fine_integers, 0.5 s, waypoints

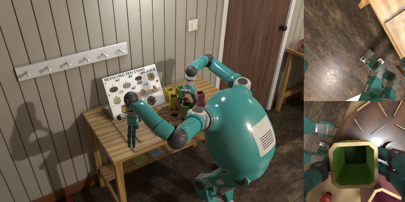R 313 57 934, -7 24 -97, 97 26 0, 53, tips 0 -36 146, 12 35 147, -12 35 147. L 262 548 1009, 0 0 -100, 61 -79 0, 126, tips 0 75 145, 12 -74 147, -12 -74 147. Base. Camera -673 1273 1998, 61 -57 -55, -69 -72 -3
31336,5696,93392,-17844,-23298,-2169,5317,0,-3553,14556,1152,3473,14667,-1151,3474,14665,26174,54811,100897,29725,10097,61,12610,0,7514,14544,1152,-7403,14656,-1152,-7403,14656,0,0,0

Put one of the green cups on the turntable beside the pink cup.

31153,5451,92107,-17637,-23444,-2137,3867,0,-2367,14355,1151,2673,14576,-1151,2510,14484,26160,54818,100904,29727,10099,61,12610,0,7514,14544,1152,-7403,14656,-1152,-7403,14656,6,16,0
